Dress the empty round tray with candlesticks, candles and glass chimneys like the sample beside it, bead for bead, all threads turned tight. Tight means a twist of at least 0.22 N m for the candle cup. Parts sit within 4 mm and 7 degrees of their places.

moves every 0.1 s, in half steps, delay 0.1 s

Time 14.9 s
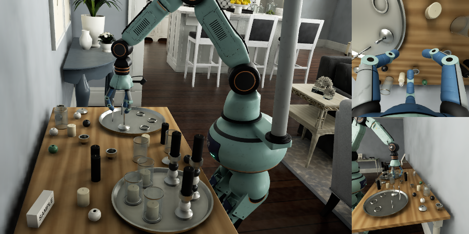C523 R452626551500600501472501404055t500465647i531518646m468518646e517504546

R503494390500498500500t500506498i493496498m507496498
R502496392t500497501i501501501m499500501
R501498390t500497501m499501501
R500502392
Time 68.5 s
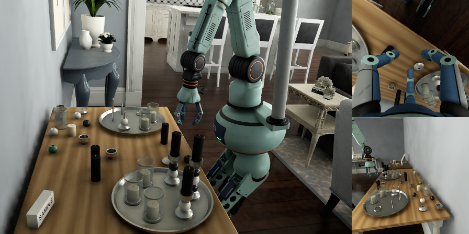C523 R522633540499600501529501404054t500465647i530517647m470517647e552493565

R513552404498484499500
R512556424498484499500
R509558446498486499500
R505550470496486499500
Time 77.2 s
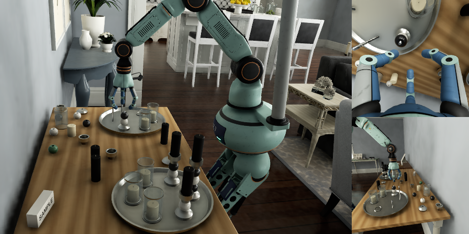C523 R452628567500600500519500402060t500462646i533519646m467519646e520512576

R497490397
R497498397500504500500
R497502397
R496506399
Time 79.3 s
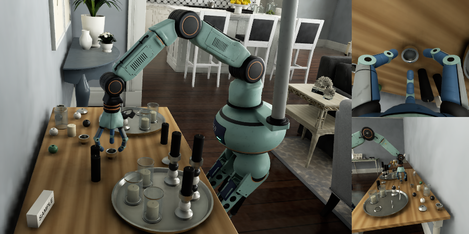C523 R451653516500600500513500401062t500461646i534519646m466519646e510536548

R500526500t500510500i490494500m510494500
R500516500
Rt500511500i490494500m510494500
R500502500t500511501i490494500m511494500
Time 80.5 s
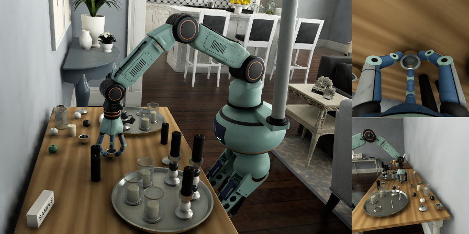C523 R450657516500600500514500401037t500473646i524513646m477513646e510538548

R500450513500482500500
R500436529500478500500
R502428551501476498500
R503430570501476498500
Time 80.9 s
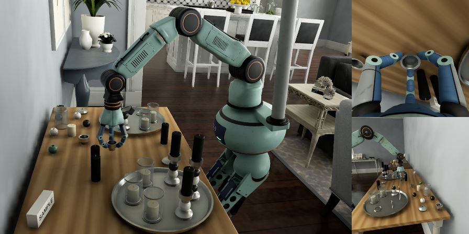C523 R450645520500600500528500404037t500473646i524513646m477513646e513528553

R501440582500476500500
R501450588500476500500
R502458592501476498500
R504466595501476498500
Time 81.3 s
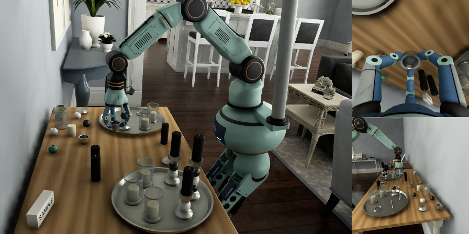C523 R451633538500600500545500411037t500473646i524513646m477513646e518517564

R502470599500474500500
R502476599502474501500
R502482601502476499500
R502488594501476498500i481491492
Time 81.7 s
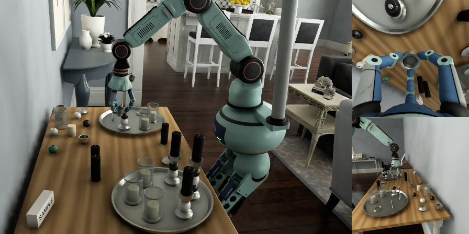C523 R451627560499600500561500421037t500473646i524513646m477513646e521511574

R502494580500476500500
R501500561502476501500
R501508540502476499500
R500510521500482500500
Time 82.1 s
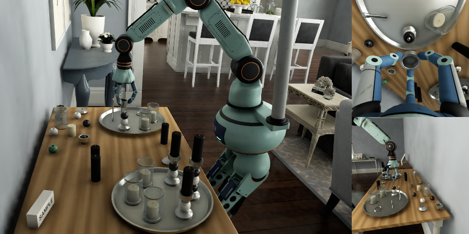C523 R452626576500600500575500433037t500473646i523513646m477513646e521510580

R500506508500492500500
hold
hold
R502510515
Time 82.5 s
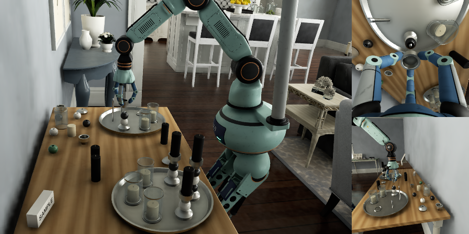C523 R452627578500600500578500438037t500473646i523513646m477513646e521511581

R504522528
R504526522
R501522504
R501518496
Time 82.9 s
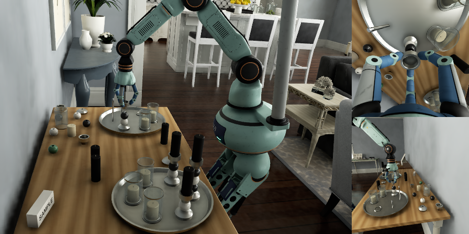C523 R452631582500600500578500438037t500473646i523513646m477513646e519513582

R501514498
R500510500
R500506500
hold
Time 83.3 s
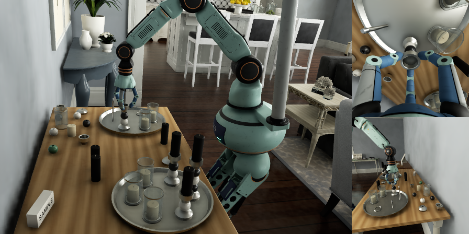C523 R452634582500600500578500438037t500473646i524513646m477513646e518514582

hold
R500500500500546500500
R500500500500592500500
R500500500502606501500m517488491
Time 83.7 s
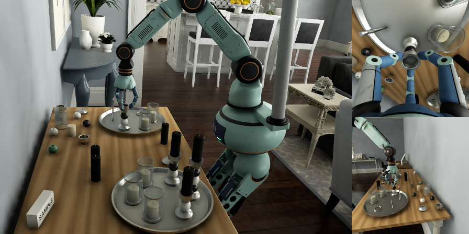C523 R452635582500600500561500421037t500473646i524513646m477513646e518514582

R501500498502608501500
R501500498500610500500
R500500500500610500500
R500500500500608500500
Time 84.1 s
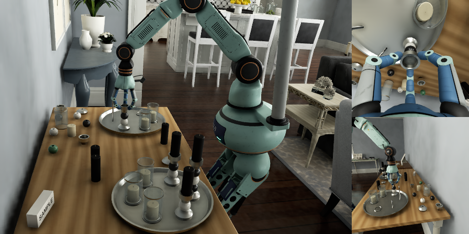C523 R452635582500600500484500401037t500473646i523513646m477513646e518514582

R500500500500610500500
R500500500500612500500
R500500500500610500500
R500500500502610501500
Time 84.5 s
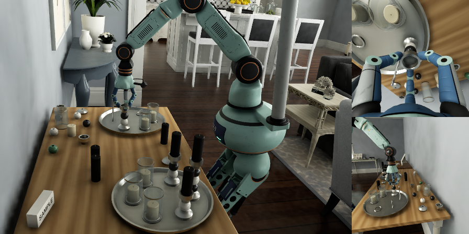C523 R452635582500600500417500445037t500473646i523513646m477513646e518514582

R500500500502612501500
R501500498499610502500
R501500498499608502500
R500500500500610500500
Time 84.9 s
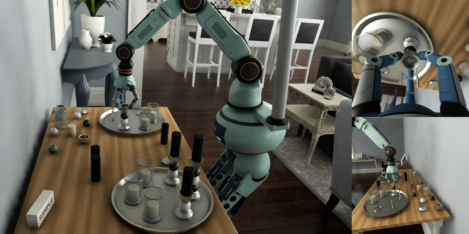C523 R452635582500600500403500524037t500473646i523513646m476513646e518514582

R500500500500612500500
R501500498500612500500
R501500498502612501500
R501500498502608501500
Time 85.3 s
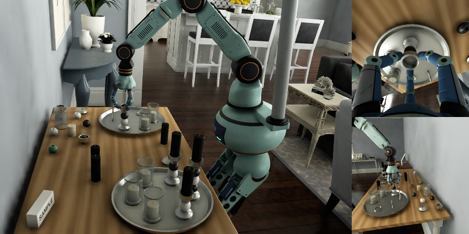C523 R452635582500600500453500588037t500473646i523513646m476513646e518514582

R501500498500608500500
R500500500500610500500
R500500500500610500500
R501500498500610500500
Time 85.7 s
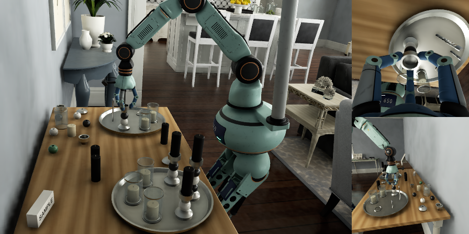C523 R452635582500600500534500594037t500473646i523513646m477513646e518514582

R501500498502610501500
R501500498502610501500
R499500498500600500500
R498500499500564500500
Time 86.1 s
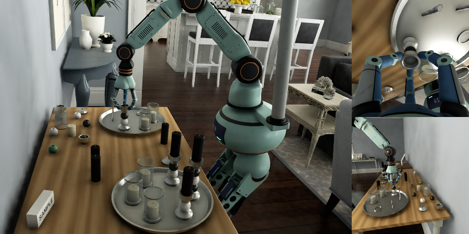C523 R452635582500600500592500540037t500473646i523513646m477513646e518514582

R500500500500524500500
R501500498500504500500
hold
R498500499500498500500t500510496i486493494m514491494
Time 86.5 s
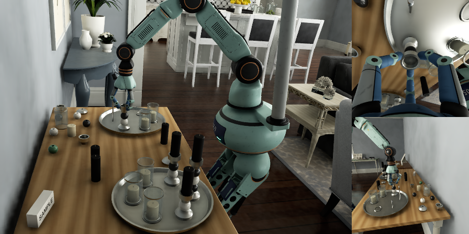C523 R452635582500600500598500521037t500473646i523513646m477513646e518514582

R498500499500484500500t500504499i495498499m505497499
R501500498500464500500t500499500i501500500m499500500
R501500498500436500500t500497500i503501500m498502500
R500502500500410500500t500495500i504501500m496502500
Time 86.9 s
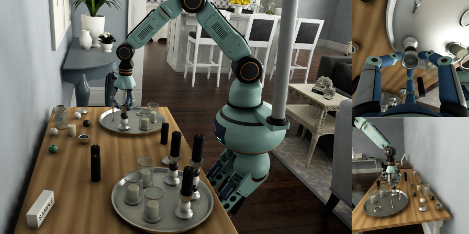C523 R452635582500600500592500540040t500472646i525514646m476514646e518514582

R500502500500398500500
R500500500499396498500t500498500i502501500
R500500500499396498500t500499500i502501500m498501500
R500500500500396500500t500499500i501501500
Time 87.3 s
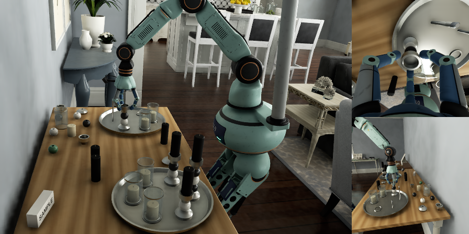C523 R452635582500600500538500592048t500468646i528515646m472515647e517514582

R500500500500398500500t500498501i501501500m499501500
R500500500500398500500m499501500
R500500500498398499500
R500500500498398499500
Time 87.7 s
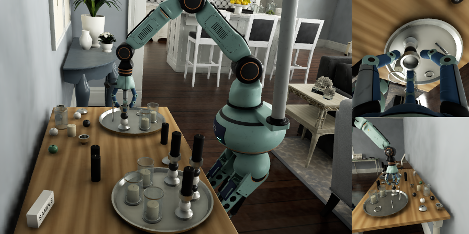C523 R452635582500600500463500593051t500466647i529516646m471516647e518514582

R499500502500396500500
R500500500500396500500
R500500500500396500500
R500500500500396500500
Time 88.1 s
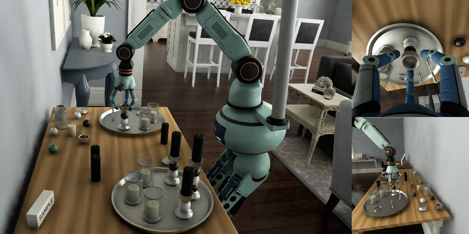C523 R452635582500600500408500539051t500466647i529516647m471517647e518514582

R500500500501398498500
R500500500501396498500
R500500500498396499500
R500500500498396499500
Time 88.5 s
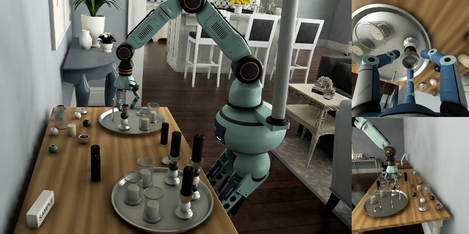C523 R452635582500600500407500463051t500466647i529516647m471517647e518514582

R500500500500398500500
R500500500500398500500
R500500500500396500500
R500500500500396500500
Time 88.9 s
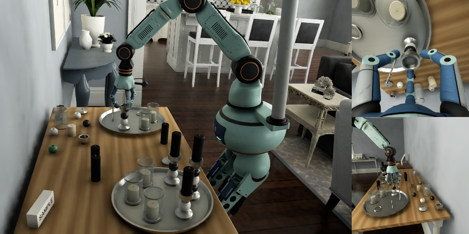C523 R452635582500600500460500408051t500466647i529516647m471517647e518514582

R500500500500396500500
R500500500500396500500
R500500500500396500500
R500500500500396500500
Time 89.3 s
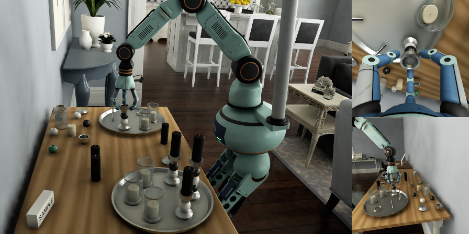C523 R452635582500600500536500407051t500466647i529516647m471517647e518514582

R500500500500396500500
R500500500500400500500
R500500500500414500500
R500500500500438500500t500507500i495497500m505497500
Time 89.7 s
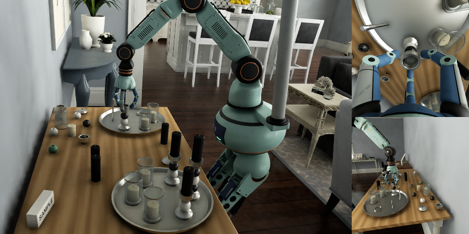C523 R452635582500600500590500457051t500466647i529516647m471517647e518514582

R500500500500472500500t500513500i490494500m510494500
R500500500500508500500t500513500i490494500m510494500
R500500500500554500500t500502499i498499499m503499499
R500500500500592500500t500507496i490495495m508495496
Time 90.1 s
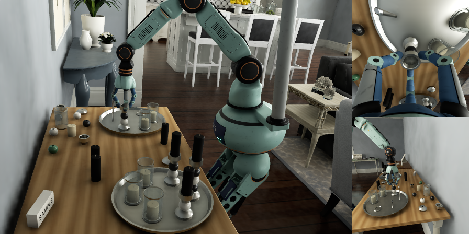C523 R452635582499600500594501467038t500474648i525514648m476514648e518514582

R501502498500608500500t500513493i483491491m516490491
R500500500500610500500t500515493i481490491m517489491
R500498500500610500500t500516493i480490490m518489491
R501498498500610500500
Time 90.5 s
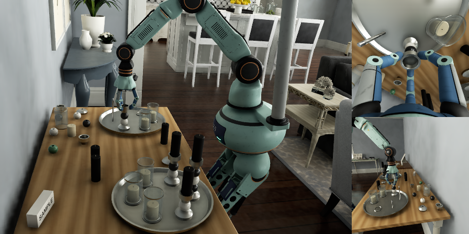C523 R452635582500600500542500409037t500474646i524513646m477513646e518514582

R501498498500610500500
R501498498500610500500i481490491
R501498498500610500500
R501498498500610500500
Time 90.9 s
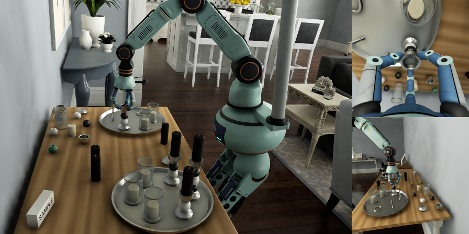C523 R452635582500600500461500408037t500474646i523513646m477513646e517514582

R501498498500608500500
R499498498500610500500
R499498498500612500500
R499498498500610500500
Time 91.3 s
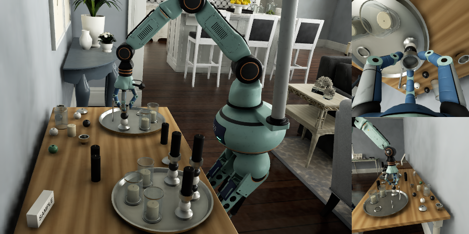C523 R452635582500600500406500465037t500474646i523513646m477513646e517514582

R499498498500610500500
R499498498502610501500
R499498498502610501500
R498498499499610502500
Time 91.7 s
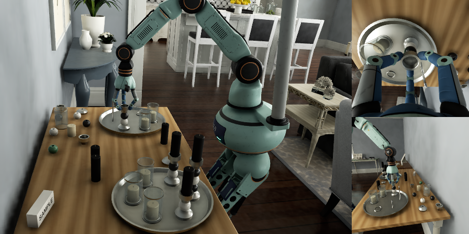C523 R452635582501600500411500545037t500474646i523513646m477513646e517514582

R498498499499612502500
R498498499500610500500
R498498499500608500500
R500498500502608501500
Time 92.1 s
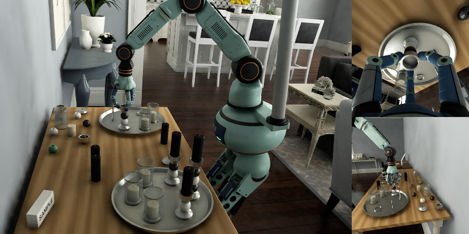C523 R452635582501600500474501597037t500474646i523513646m477513646e517514582

R500498500502608501500
R500498500501608502500
R500498500499608502500
R500498500500610500500
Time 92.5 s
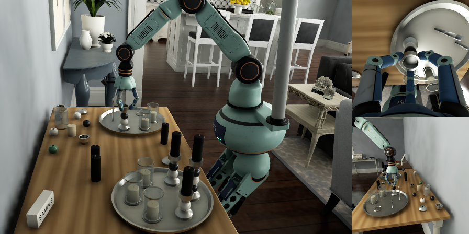C523 R452635582500600500553500585037t500474646i523513646m477513646e517514582

R500498500500610500500
R500498500502602501500
R500498500500562500500i482488491m518488491
R500498500500522500500
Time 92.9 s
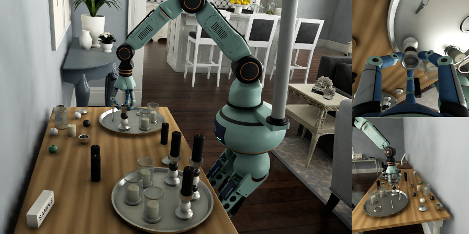C523 R452635582500600500597500525037t500474646i523513646m477513646e517514582

Rt500510497i488492495m512492495
hold
Rt500510496
hold
R500500500500490500500t500505498i493496498m506496498
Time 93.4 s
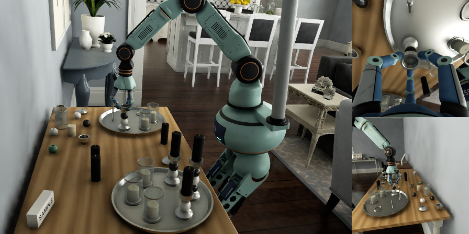C523 R452635582500600500598500520037t500474646i524513646m477513646e517514582

R500500500500474500500t500500501i499500500m501500500
R500498500500450500500t500498500i502501500m498501500
R500500500500422500500t500496500i504501500m497502500
R500500500500404500500t500494500i506502500m495503500
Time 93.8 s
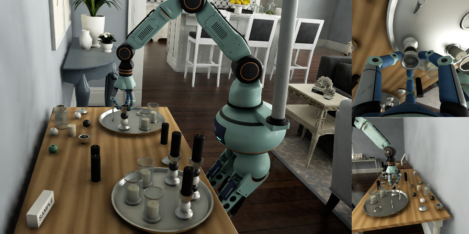C523 R452635582500600500588500547041t500472647i525515647m475514647e518514582

R500500500501396498500t500494500i506503500m495504500
R500500500501396498500t500497500i503502500m497503500
R500500500498396499500i500501500m499501500
R500500500498396499500
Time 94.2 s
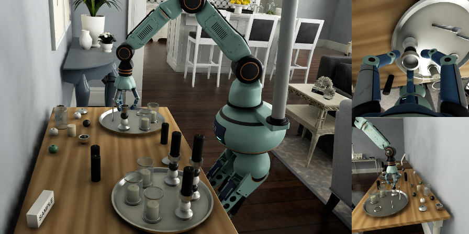C523 R452635582500600500530500595053t500466647i530517647m470517647e517514582

R500500500500396500500
R500500500500396500500
R500500500498396499500
R500500500498396499500
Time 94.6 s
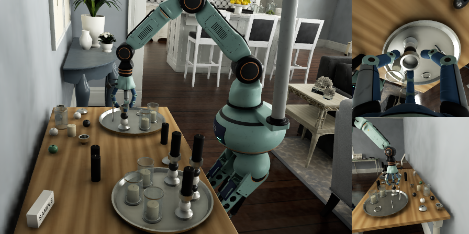C523 R452635582500600500454500589052t500466647i529517647m470517647e517514582

R500500500500398500500
R500500500500396500500
R500500500500396500500
R500500500500398500500
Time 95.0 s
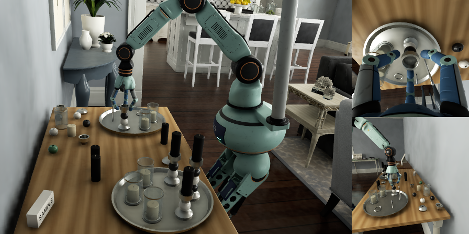C523 R452635582500600500405500530052t500466647i529517647m470517647e517514582

R500500500500396500500
R500500500501396498500
R500500500501396498500
R501500498500398500500
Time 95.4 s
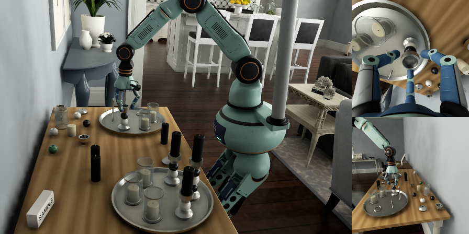C523 R452635582500600500411500454052t500466647i529517647m470517647e517514582

R500500500500398500500
R500500500500398500500
R500500500498396499500
R500500500498398499500
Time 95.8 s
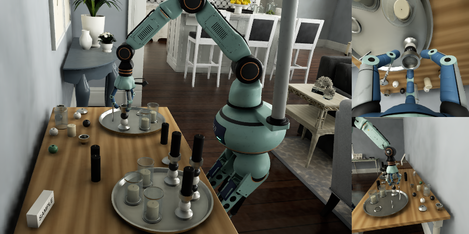C523 R452635582500600500470500405052t500466647i529517647m470517647e518514582

R500500500500398500500
R500500500500396500500
R500500500500394500500
R500500500500398500500
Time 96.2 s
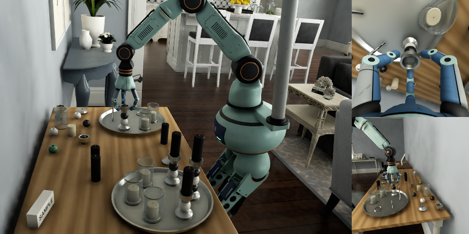C523 R452635582500600500546500411052t500466647i529517647m470517647e517514582

R500500500500398500500
R500500500500406500500
R500500500500422500500
R500500500500452500500t500512500i490494500m510494500
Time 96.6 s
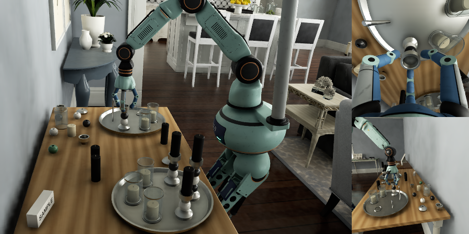C523 R452635582500600500593500464052t500466647i529517647m470517647e517514582

R500500500500488500500
R500500500500532500500t500512500i489494500m511494500
R500500500500576500500t500503498i496498498m503498498
R500502500500602500500t500509495i488493493m511494494
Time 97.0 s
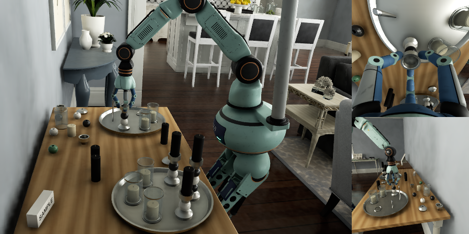C523 R452635582500600500591500459039t500473648i524514648m477514648e517514582

R500502500500608500500t500515492i480489489m518489490
R500500500502610501500t500516492i480489489m518489490
R501500498502608501500t500516493i480489490
R501498498500610500500t500515494
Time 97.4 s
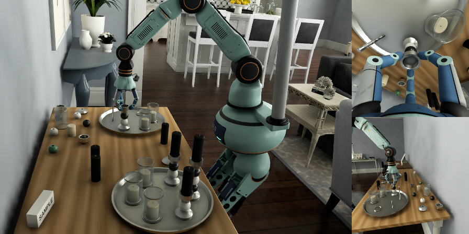C523 R452636582500600500533500406037t500474646i524513646m477513646e517514582

R500498500500610500500
R500498500500612500500i481490491
R501498498500610500500
R501498498500608500500
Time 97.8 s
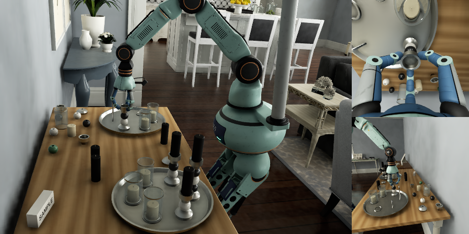C523 R452636582500600500453500412037t500473646i523513646m477513646e517514582

R501498498502610501500
R501498498502610501500
R501498498499608502500
R500498500499610502500
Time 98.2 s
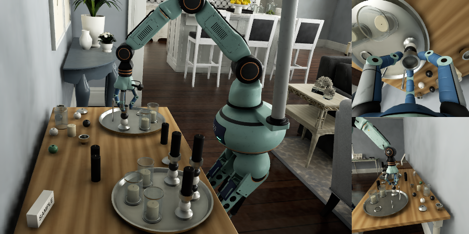C523 R452636582500600500403501475037t500473646i523513646m477512646e517514582

R500498500500610500500i483488491
R499498498500610500500
R499498498500610500500
R501498498502608501500
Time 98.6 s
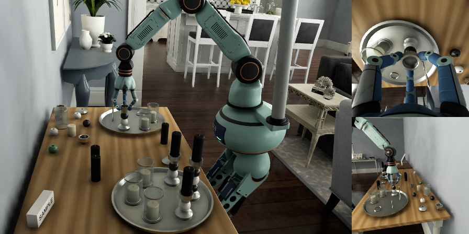C523 R452636582500600500416500554037t500474646i523513646m477513646e517514582

R501498498502610501500
R499498498499608502500
R498498499499610502500
R500498500500610500500
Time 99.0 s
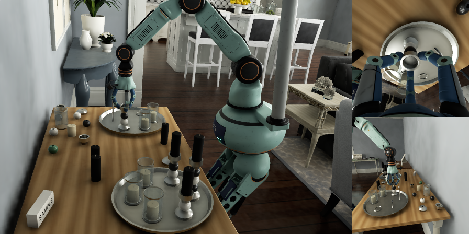C523 R452636582500600500483500599037t500474646i523513646m477513646e517514582

R498498499502610501500
R498498499502610501500
R500498500500608500500
R500498500500608500500
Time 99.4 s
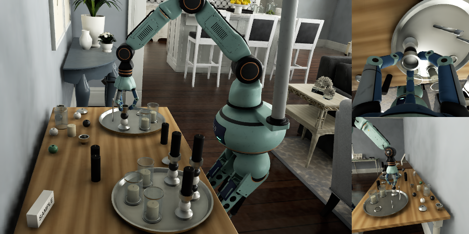C523 R452636582500600500561500579037t500474646i523513646m477513646e517514582

R500498500502610501500
R500498500502584501500
R500498500500540500500
R500498500500512500500t500513495i485490493m515491493
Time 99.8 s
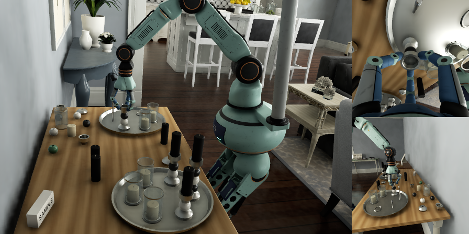C523 R452636582500600500597500523037t500474646i523513646m477513646e517514582

R500498500500502500500t500510496i488492495m511493495
hold
R500498500500490500500t500505498i494495498m506496498
R500498500500474500500t500501500i499500500m501500500
